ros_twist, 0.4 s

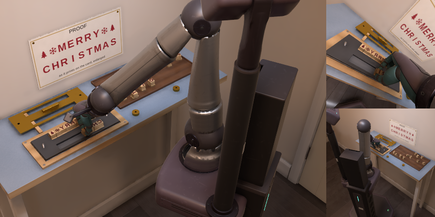R 437 62 30, 2 -3 -100, 90 -44 3, 6, tips 16 32 124, 16 60 126, 7 45 63, -10 43 56, -22 42 51. Base. Camera -205 874 1013, 31 -68 -66, -90 -43 2

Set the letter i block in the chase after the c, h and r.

twist: {linear: {x: 0.000, y: 0.000, z: 0.000}, angular: {x: 0.00, y: 0.00, z: 0.00}}
gripper: {position: 0.013}
thumb: {thumb_x: -0.002, thumb_y: -0.022, thumb_z: 0.003}
index: {index_x: -0.001, index_y: 0.019, index_z: 0.003}
middle: {middle_x: 0.000, middle_y: 0.000, middle_z: 0.000}
ring: {ring_x: 0.000, ring_y: 0.000, ring_z: 0.000}
little: {little_x: 0.000, little_y: 0.000, little_z: 0.000}
cmd_vel: {linear: {x: 0.000, y: 0.000}, angular: {z: 0.000}}
